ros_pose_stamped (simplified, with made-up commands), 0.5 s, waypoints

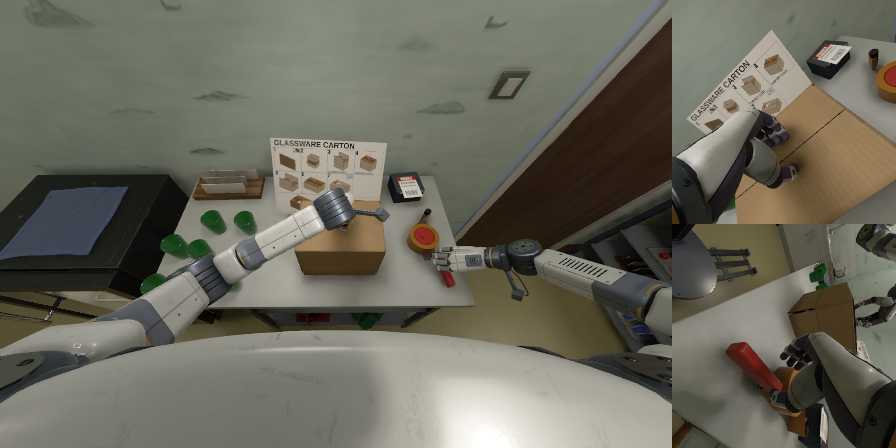R 423 -372 70, 49 9 -87, -18 98 0, 48, tips 15 17 124, 21 82 125, 4 78 125, -12 78 122, -27 80 109. L 496 -28 209, 0 -1 -100, -99 15 0, 39, tips 15 -19 124, 21 -73 125, 4 -73 125, -12 -76 122, -27 -78 109. Base. Head 0 57. Camera 119 0 777, 54 0 -84, 0 -100 0
right_pose: {position: {x: 0.4231, y: -0.3719, z: 0.0699}, orientation: {x: -0.085, y: 0.962, z: 0.025, w: 0.259}}
right_gripper: {position: 0.0478}
right_thumb: {thumb_x: 0.0150, thumb_y: 0.0170, thumb_z: 0.1238}
right_index: {index_x: 0.0210, index_y: 0.0819, index_z: 0.1255}
right_middle: {middle_x: 0.0036, middle_y: 0.0778, middle_z: 0.1254}
right_ring: {ring_x: -0.0124, ring_y: 0.0778, ring_z: 0.1220}
right_little: {little_x: -0.0272, little_y: 0.0797, little_z: 0.1090}
left_pose: {position: {x: 0.4963, y: -0.0284, z: 0.2088}, orientation: {x: 0.653, y: -0.757, z: 0.002, w: 0.002}}
left_gripper: {position: 0.0394}
left_thumb: {thumb_x: 0.0153, thumb_y: -0.0186, thumb_z: 0.1238}
left_index: {index_x: 0.0209, index_y: -0.0728, index_z: 0.1248}
left_middle: {middle_x: 0.0044, middle_y: -0.0732, middle_z: 0.1249}
left_ring: {ring_x: -0.0124, ring_y: -0.0755, ring_z: 0.1217}
left_little: {little_x: -0.0275, little_y: -0.0776, little_z: 0.1094}
base: {forward: 0.0000, left: 0.0000, turn_left: 0.000}
head: {pan: 0.000, tilt: 1.000}

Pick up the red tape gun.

right_pose: {position: {x: 0.4211, y: -0.3719, z: 0.0299}, orientation: {x: -0.086, y: 0.962, z: 0.024, w: 0.256}}
right_gripper: {position: 0.0367}
right_thumb: {thumb_x: 0.0151, thumb_y: 0.0251, thumb_z: 0.1233}
right_index: {index_x: 0.0210, index_y: 0.0721, index_z: 0.1250}
right_middle: {middle_x: 0.0036, middle_y: 0.0736, middle_z: 0.1254}
right_ring: {ring_x: -0.0124, ring_y: 0.0736, ring_z: 0.1220}
right_little: {little_x: -0.0272, little_y: 0.0754, little_z: 0.1090}
left_pose: {position: {x: 0.4947, y: -0.0268, z: 0.2044}, orientation: {x: 0.653, y: -0.758, z: 0.001, w: 0.003}}
left_gripper: {position: 0.0431}
left_thumb: {thumb_x: 0.0151, thumb_y: -0.0165, thumb_z: 0.1243}
left_index: {index_x: 0.0209, index_y: -0.0738, index_z: 0.1255}
left_middle: {middle_x: 0.0044, middle_y: -0.0744, middle_z: 0.1254}
left_ring: {ring_x: -0.0126, ring_y: -0.0756, ring_z: 0.1217}
left_little: {little_x: -0.0274, little_y: -0.0778, little_z: 0.1094}
base: {forward: 0.0000, left: 0.0005, turn_left: 0.001}
head: {pan: 0.001, tilt: 1.000}
